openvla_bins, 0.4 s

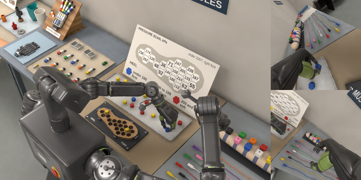R 271 154 1255, -11 77 63, 71 -38 59, 38, tips 15 21 124, 24 73 125, 6 73 125, -10 40 66, -21 39 59. L 157 187 1665, 4 70 71, -79 -42 46, 6, tips 15 -32 124, 15 -63 126, 6 -44 70, -10 -41 62, -22 -40 56. Base. Camera 1373, -4 -70 -71

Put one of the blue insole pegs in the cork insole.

128 128 128 128 128 128 100 128 128 128 128 128 128 128 128 128 128 128 128 128 128 128 80 122 120 128 111 110 0 128 128 128 128 128 128 128 128 128 128 128 128 128 128 128 128 128 128
